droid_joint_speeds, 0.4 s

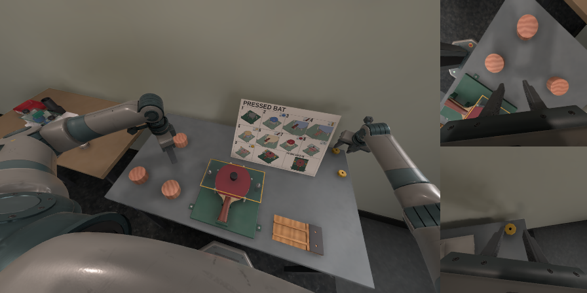R joints 48 35 -42 61 38 -66 -149, 809 -455 882, 44 -13 -89, -28 -96 0, 51. L joints 42 62 -51 128 71 -98 14, 445 337 989, 0 -1 -100, 69 72 0, 51. Torso joints 842. Base. Camera 127 21 1565, 59 18 -79, 29 -96 0

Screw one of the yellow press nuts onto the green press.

[0.07, -0.15, -0.02, -0.42, 0.01, 0.24, -0.16, 0.60, 0.00, 0.00, 0.00, 0.00, 0.00, 0.00, 0.00, 0.60, 0.000, 0.000, 0.000, 0.000]
